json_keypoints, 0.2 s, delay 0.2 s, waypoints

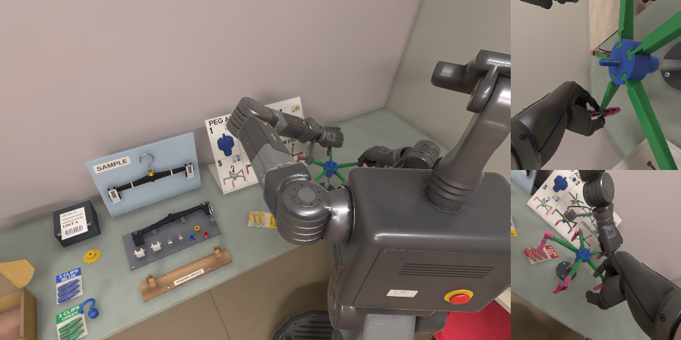R 413 -52 992, 19 8 -98, 79 58 20, 19, tips 15 23 124, 15 71 126, 7 44 74, -10 40 66, -22 39 60. L 612 34 949, 69 -10 -72, 10 99 -4, 8, tips 16 -30 124, 16 -63 126, 7 -44 66, -10 -42 59, -22 -41 54. Base. Camera -364 306 1709, 73 2 -68, 4 -100 1
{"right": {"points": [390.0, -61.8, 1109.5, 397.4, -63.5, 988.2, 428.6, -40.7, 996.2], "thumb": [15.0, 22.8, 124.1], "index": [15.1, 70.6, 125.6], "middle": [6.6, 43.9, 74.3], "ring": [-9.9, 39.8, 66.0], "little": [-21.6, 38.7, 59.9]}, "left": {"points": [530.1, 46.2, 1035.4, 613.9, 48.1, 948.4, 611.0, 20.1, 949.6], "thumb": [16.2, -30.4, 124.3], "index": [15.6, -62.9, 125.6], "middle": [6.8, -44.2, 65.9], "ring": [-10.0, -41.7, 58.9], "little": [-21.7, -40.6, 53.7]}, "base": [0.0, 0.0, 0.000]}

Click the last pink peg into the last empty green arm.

{"right": {"points": [390.1, -61.6, 1109.6, 396.9, -63.9, 988.1, 429.0, -40.6, 996.2], "thumb": [15.3, 22.5, 124.0], "index": [15.0, 71.3, 125.5], "middle": [6.6, 44.0, 74.5], "ring": [-10.0, 39.8, 65.6], "little": [-21.4, 38.7, 59.9]}, "left": {"points": [525.9, 46.3, 1027.8, 612.0, 45.9, 943.6, 609.9, 26.0, 943.9], "thumb": [17.0, -34.9, 123.1], "index": [16.2, -57.1, 123.7], "middle": [6.8, -44.2, 65.5], "ring": [-10.0, -41.7, 58.6], "little": [-21.4, -40.6, 53.9]}, "base": [0.0, -0.1, 0.000]}
